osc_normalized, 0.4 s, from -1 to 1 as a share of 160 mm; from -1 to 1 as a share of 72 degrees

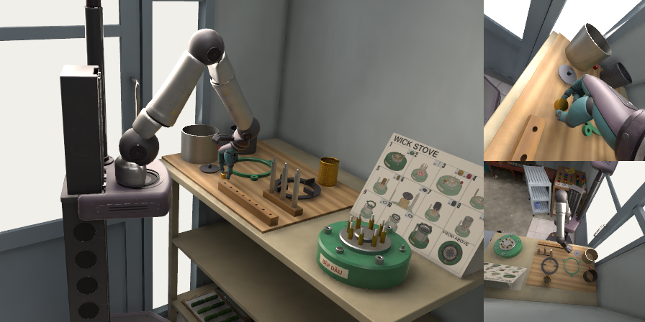R 370 215 45, 0 0 -100, -27 96 0, 13, tips 15 27 124, 16 65 125, 7 44 64, -10 41 57, -22 41 51. Base. Camera 6 -1458 776, 23 90 -37, 97 -22 6

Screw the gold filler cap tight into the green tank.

[0.129, -0.417, 0.301, 0.000, -0.001, -0.080, 1.00, 0.000, 0.000, 0.000, 0.000, 0.000, 0.000, 0.000, 0.006, -0.004, -0.003, 0.015, -0.009, -0.002, 0.006, 0.001, 0.000, 0.000, 0.000]
